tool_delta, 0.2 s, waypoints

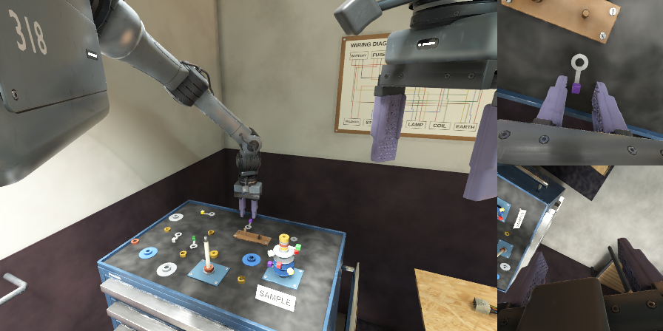R 171 87 244, 0 100 0, 31 0 -95, 94. L -13 496 877, -1 100 -3, -96 0 27, 34. Base. Camera 542, -1 33 94, 100 3 0

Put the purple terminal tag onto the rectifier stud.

R500500500 L486499505500497496500 B500500500
